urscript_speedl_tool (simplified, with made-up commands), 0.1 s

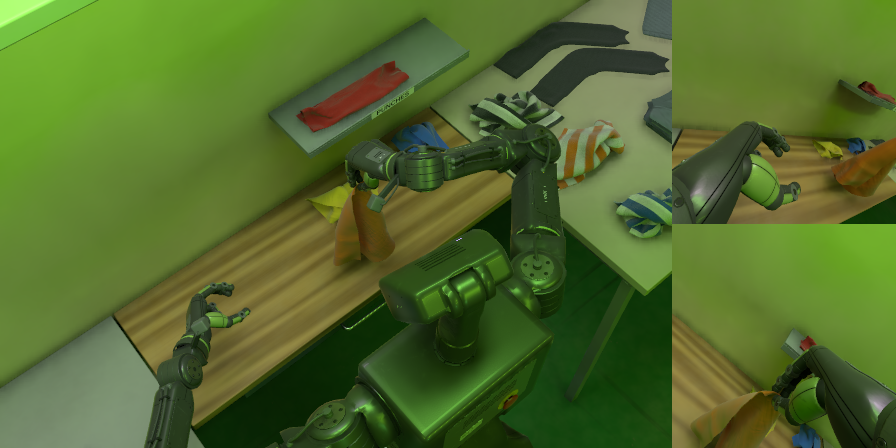R -24 1311 972, -22 96 20, -69 -30 66, 0, tips 15 32 124, 23 47 124, 6 45 125, -10 43 56, -22 41 51. L -275 1431 767, 68 50 53, 61 1 -79, 46, tips 15 -17 124, 23 -77 125, 7 -77 125, -10 -40 66, -22 -39 60. Base. Camera 2433, -4 83 55, 100 5 0

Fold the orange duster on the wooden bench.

right: speedl(in_tool([0.151, 0.066, -0.039, -0.14, 0.03, -0.15]), a=5)
right: rq_move(255)
right: set_thumb([0.000, 0.000, 0.000])
right: set_index([0.000, 0.000, 0.000])
right: set_middle([0.000, 0.000, 0.000])
right: set_ring([0.000, 0.000, 0.000])
right: set_little([0.000, 0.000, 0.000])
left: speedl(in_tool([0.000, 0.000, 0.000, 0.00, 0.00, 0.00]), a=5)
left: rq_move(135)
left: set_thumb([0.000, 0.000, 0.000])
left: set_index([0.000, 0.000, 0.000])
left: set_middle([0.000, 0.000, 0.000])
left: set_ring([0.000, 0.000, 0.000])
left: set_little([0.000, 0.000, 0.000])
set_base([0.000, 0.000, 0.00])
